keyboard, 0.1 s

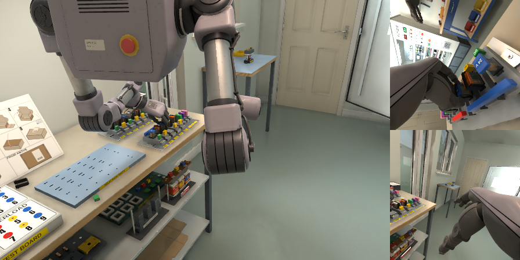R 128 444 1024, -26 81 53, 38 -42 83, 96, tips 15 -12 123, 26 105 124, 5 106 125, -16 106 122, -40 102 103. L -170 581 1282, 27 83 50, -92 8 38, 20, tips 15 -18 125, 22 -64 127, 5 -42 113, -11 -40 66, -27 -37 59. Base. Camera 655, -1 44 90, 100 3 0

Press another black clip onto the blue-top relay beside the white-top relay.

L> f3 s1 x15 middle 0 -1 1
